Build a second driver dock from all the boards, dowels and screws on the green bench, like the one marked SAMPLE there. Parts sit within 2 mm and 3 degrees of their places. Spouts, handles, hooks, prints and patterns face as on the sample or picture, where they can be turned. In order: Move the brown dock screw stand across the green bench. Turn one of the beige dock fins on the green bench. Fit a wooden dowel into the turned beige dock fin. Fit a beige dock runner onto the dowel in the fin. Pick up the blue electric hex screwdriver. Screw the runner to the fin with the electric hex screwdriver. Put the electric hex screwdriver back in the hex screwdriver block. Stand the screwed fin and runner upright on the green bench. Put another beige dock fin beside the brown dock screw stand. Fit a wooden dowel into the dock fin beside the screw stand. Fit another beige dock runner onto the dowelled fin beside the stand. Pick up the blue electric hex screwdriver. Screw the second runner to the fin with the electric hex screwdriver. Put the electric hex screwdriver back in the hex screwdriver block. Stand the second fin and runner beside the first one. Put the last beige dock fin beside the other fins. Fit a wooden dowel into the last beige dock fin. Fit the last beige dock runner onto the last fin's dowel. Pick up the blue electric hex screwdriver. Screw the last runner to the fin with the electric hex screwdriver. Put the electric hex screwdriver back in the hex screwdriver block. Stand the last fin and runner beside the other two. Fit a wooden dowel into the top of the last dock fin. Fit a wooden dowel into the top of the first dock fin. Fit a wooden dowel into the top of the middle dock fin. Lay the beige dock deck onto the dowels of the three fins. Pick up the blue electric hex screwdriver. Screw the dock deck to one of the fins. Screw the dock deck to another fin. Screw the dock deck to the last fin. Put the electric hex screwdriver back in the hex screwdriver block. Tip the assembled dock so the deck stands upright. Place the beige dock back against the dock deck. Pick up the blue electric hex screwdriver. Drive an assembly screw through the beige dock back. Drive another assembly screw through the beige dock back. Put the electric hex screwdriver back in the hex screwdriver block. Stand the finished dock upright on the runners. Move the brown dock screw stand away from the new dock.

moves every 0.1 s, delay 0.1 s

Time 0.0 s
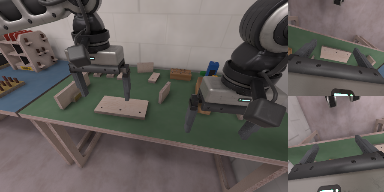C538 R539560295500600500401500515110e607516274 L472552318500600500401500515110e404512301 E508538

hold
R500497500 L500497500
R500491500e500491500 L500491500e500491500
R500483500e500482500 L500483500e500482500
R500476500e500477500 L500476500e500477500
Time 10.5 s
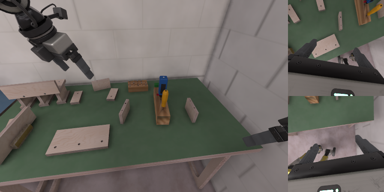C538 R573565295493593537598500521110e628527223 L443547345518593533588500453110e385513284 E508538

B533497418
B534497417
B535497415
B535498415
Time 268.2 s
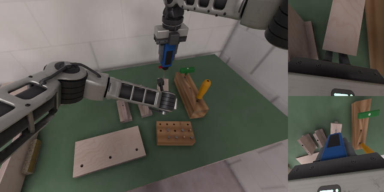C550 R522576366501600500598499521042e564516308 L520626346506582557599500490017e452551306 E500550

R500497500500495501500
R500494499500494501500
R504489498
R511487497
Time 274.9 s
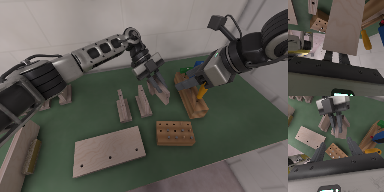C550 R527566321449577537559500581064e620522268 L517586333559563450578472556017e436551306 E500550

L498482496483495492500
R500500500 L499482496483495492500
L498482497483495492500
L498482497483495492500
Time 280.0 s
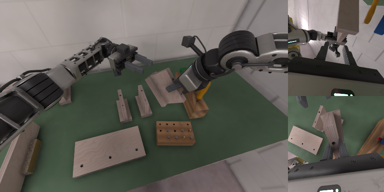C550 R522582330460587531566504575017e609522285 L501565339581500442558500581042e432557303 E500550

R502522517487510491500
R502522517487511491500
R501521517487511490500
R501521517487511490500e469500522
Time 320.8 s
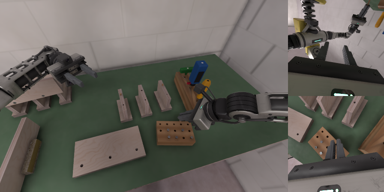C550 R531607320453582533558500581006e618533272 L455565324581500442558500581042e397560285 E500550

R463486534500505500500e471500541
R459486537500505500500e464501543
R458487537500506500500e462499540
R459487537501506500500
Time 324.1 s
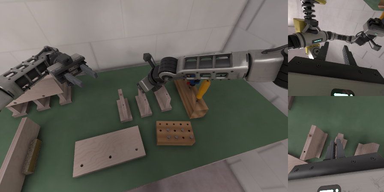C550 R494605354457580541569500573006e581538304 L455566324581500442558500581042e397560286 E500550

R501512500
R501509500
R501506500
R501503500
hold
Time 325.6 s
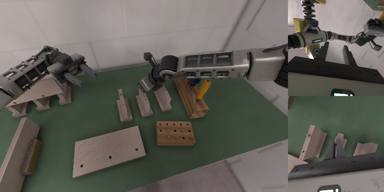C550 R495605354458582540569500572006e581537304 L455566324581500442558500581042e397560285 E500550

R501500500500500500516
hold
R500500500
hold
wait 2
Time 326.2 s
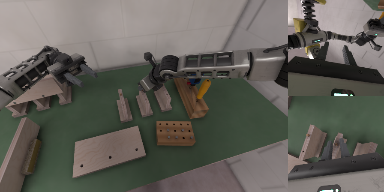C550 R496605354458582540569500572022e581537304 L455566324581500442558500581042e397560285 E500550

R500498500
R500495500
R500491500499500498500
R500489500497500497500
R500490500494500494500e490484505
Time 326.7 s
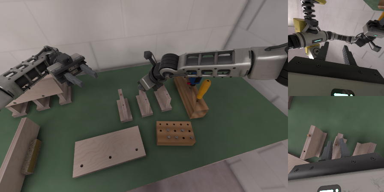C550 R496602354459583539569500572022e580535304 L455566324581500442558500581042e397560285 E500550

R501494500491500491500
R500498499489500488500
R500501499487500486500
R501502499487500486500
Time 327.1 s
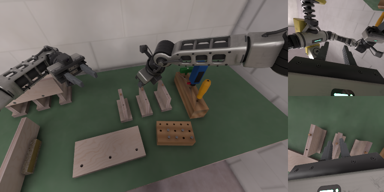C550 R496600354472592527569500572022e571530307 L455565324581500442558500581042e397560285 E500550

R501502499487500486500
R501502499487500486500
R501502499488500487500
R501502499491500490500
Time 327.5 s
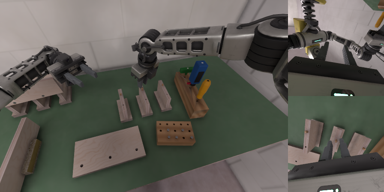C550 R496601353491599508569500572022e557530309 L455565324581500442558500581042e397560285 E500550

R501501499494500494500
R501500499497500497500
hold
hold
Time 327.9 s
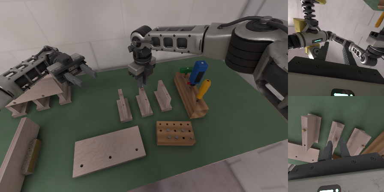C550 R497601353499600500569501572022e552530309 L455565324581500442558500581042e397560285 E500550

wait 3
R500500501
hold
R499501501
hold
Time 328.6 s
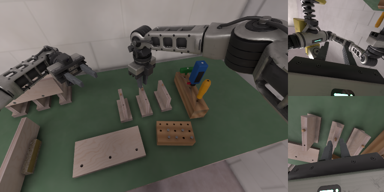C550 R497601353499600500569500572022e552530309 L455565324581500442558500581042e397560285 E500550

hold
R500500500500500499478
hold
hold
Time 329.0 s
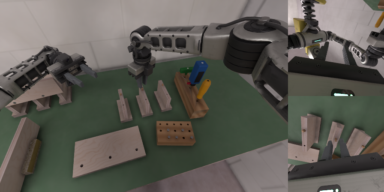C550 R496602353500600500569500572000e551530309 L455565324581500442558500581042e397560285 E500550

hold
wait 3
R500503500
R500507500
R500509499
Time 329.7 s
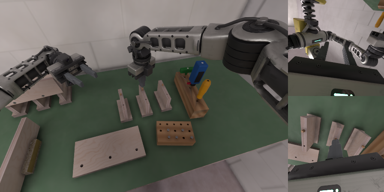C550 R496603353500600500569500572000e551531309 L455565324581500442558500581042e397560285 E500550

R500510500
R500510500
R500510500
R500513500
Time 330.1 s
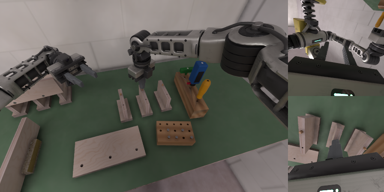C550 R496605354500600501569500572000e550533310 L455565324581500442558500581042e397560286 E500550

R500517500
R500521500
R500523500
R500523500
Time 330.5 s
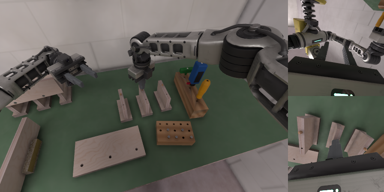C550 R496606354500600501569499572000e550534310 L455565324581500442558500581042e397560286 E500550

R500523500
hold
R500522500
hold
R500521500
R500517500
R500512500
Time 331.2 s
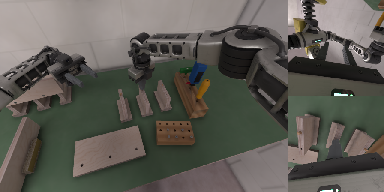C550 R496607354500600501569499572000e550534310 L455565324581500442558500581042e397560286 E500550

R500507500
R500503500
R500502500
hold
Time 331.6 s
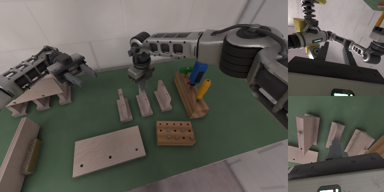C550 R496606353500600500569500572000e550533309 L455565324581500442558500581042e397560285 E500550

hold
R500502500500500501540 L499503498502500501540
R500502500500500501540 L498507495504501503540
R500502500500500500540 L497513491508502505522
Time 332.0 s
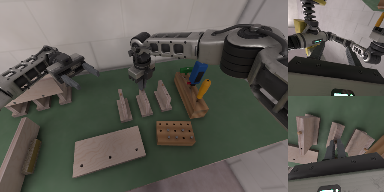C550 R496607353499600500569500572039e551534309 L455566323581503441559499581082e396560285 E500550

R500499500500500500540 L496518487512503507500
R500496500500500500536 L495523483515504509500
R500493498500501500500 L494525482516505510500
R499491492500503500500 L493526482516505510500
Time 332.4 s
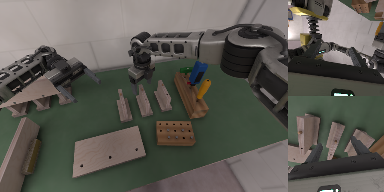C550 R496605353500600500569500572085e551533309 L453575316576525440564490576085e391558280 E500550

R498490483499504501500 L492526482516505509500
R496492469499507502500 L493525482517505509500
R494497458498510503500 L493525482517505510500
R493503450497512504500 L493525482517504510500
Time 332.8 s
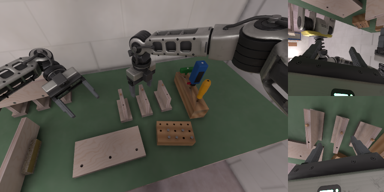C550 R495602341497600499576503565085e558529309 L450586308566549443571482568085e385556273 E500550

R492507446497513504500 L492524483516504510500
R492511445497514504500 L492524484516505510500
R492515446497514504500e507503499 L492524484517505510500
R492521448497514504500 L493525484517505510500
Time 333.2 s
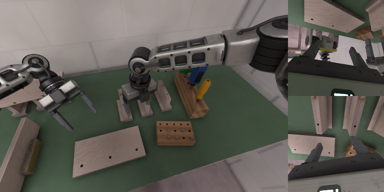C550 R491607318491599496587510548085e564530309 L447597301554571454579477558085e379553265 E500550

R492525452497513504500 L492524484516505510500
R494529461497512504500 L492523484516504509500
R496529472498511503500 L492523485516504509500
R497523482499508502500 L492524485517505510500
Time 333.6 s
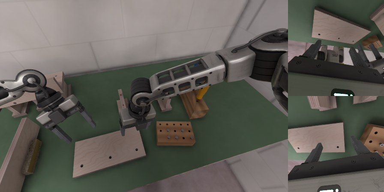C550 R489618301485599495593516532085e564537308 L443607295540586470585476546085e374549257 E500550

R498516491499505501500 L492523485517505510500
R499508497 L492522485516504510500
L492522485516504510500
L492520487515504509500
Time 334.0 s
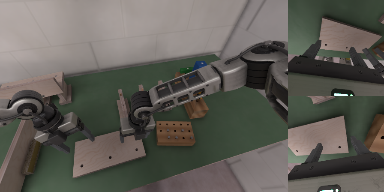C550 R488623299484599495595517527085e563540308 L440617288525596490591480535085e372545250 E500550

L493517489514504508500
L495512492510503506500
L497507495506502504500
L499503498
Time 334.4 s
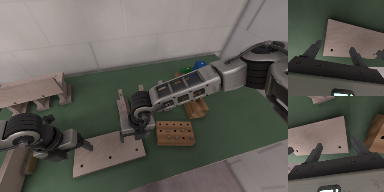C550 R488622299484599495595517527085e563540308 L438622284517599504595483528085e371544247 E500550

L500501499501500500500
hold
hold
R500504499 L501504501
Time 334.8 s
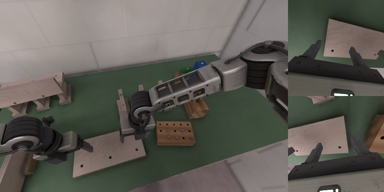C550 R488622299484599495595517527085e563540308 L438622284517598505595483527085e371544246 E500550

R499508499 L502509501
R498513499 L503514500
R497516499 L503516501
R496514498 L505513502
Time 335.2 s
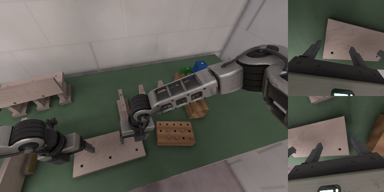C550 R487627299484599495595517527085e562543307 L439627284517598505595483527085e372548248 E500550

R494509498 L506509502
R493504497 L506505502
R493502498 L507502501
R494500499500500501500 L506500502
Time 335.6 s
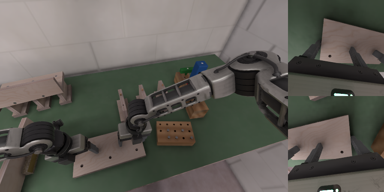C550 R485630298484599496595516527086e559545307 L441630285516599505595484528086e373552249 E500550

R493500498 L507499502
hold
hold
R493495498e498496501 L508494502
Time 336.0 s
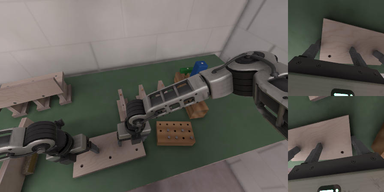C550 R485630298486599496595515527086e558545307 L441630285514599504595485528086e374553250 E500550

R492488498 L509488503
R493476498 L509476504
R494465500 L511465506
R498456507 L515456513
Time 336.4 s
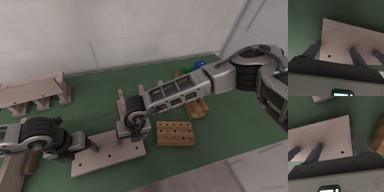C550 R486622299486599496595515527087e560540308 L442622286514599504595486528087e373550250 E500550

R503452515 L519453520
R510455525 L526456529
R515462533 L531462537
R518469539 L535470544e526518548
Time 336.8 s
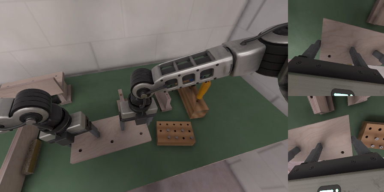C550 R493605310486599496595514527087e569530308 L449605297513599504595486528087e377553261 E500550

R520475542499499503500 L536476547501500497500
R521481544 L538481548
R522485545499499504500 L539485549502500496500
R523490546e512500496 L539490550502500496500
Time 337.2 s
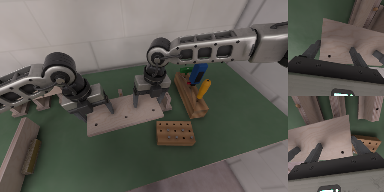C550 R505597329486599495595514528087e578527305 L461597316513599503595487529087e391558281 E500550

R522495546500499504500e504501499 L539494551
R521501544 L537500549
R518505540 L535505544502500496500
R512507529 L528506533
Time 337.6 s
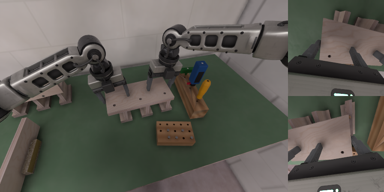C550 R517598349486599496595515528087e578528305 L473598335513599503595486529087e407559294 E500550

R504506517 L520505521
R497503506 L513501511
L509498505
hold
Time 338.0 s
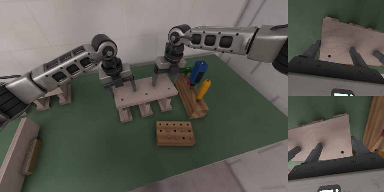C550 R521600354485599496595515528087e577530305 L477601340514599504595486529087e412559296 E500550

R491498497499499503500
hold
hold
R490500496 L507500501
R489503496500499503500 L506502501
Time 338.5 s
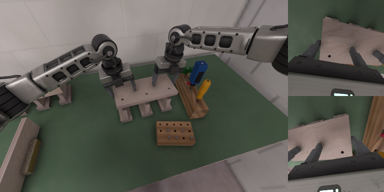C550 R521601354485599496595515528087e577531305 L477601340514599504595486529087e412559296 E500550

R489505496 L506504501
R490505496 L507504501
R491505496 L507503501
R491503497 L507502501
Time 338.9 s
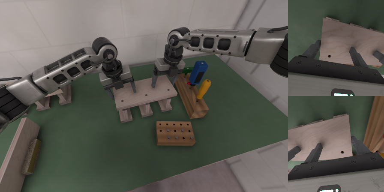C550 R520603354485599496595515529087e577532305 L476604340514599504595486529087e412560295 E500550

R491501497
hold
hold
R500498500 L499498499
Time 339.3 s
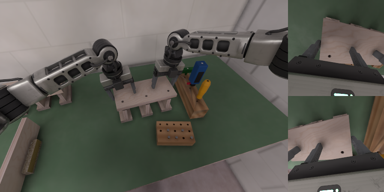C550 R520604354486599496595515529087e577532306 L476604340514599505595486529087e412560295 E500550

R508496503 L492496497
R508496507499500502500 L490496501
R502498511 L492498508
R496501514 L495500514
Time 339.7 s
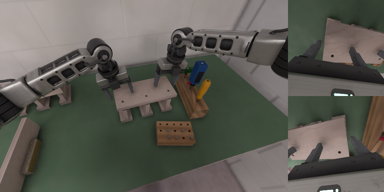C550 R522603357483598495594517529085e577533306 L473603341516599505594483529085e408560294 E500550

R496502514 L495502515
R498506509 L497506509
R499510504 L499510503
R500513501 L500513500
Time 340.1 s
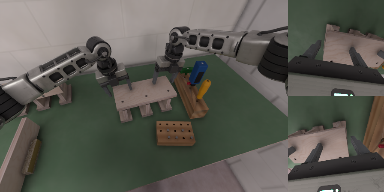C550 R521605361483598495594518529085e572535307 L472605345517598505594482529085e410560295 E500550

R500513500 L499514500
R500515500 L499516500
R500515500 L499517500
R500515500
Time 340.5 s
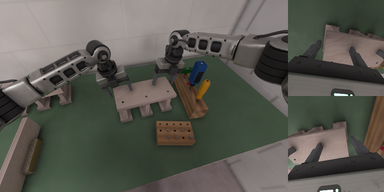C550 R521607362481598495594520529085e572536308 L472606346519598507594480528085e409561295 E500550

hold
hold
R500517500 L499519500
R500520500 L499522500
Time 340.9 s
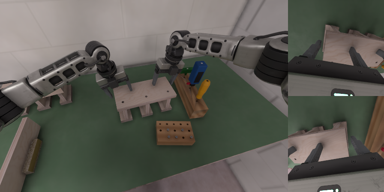C550 R521607362480598495593521529085e572537308 L472607347520598507594478528085e409561294 E500550

R500522500 L499525500
R500524500 L499528500
L499528499
L499527499
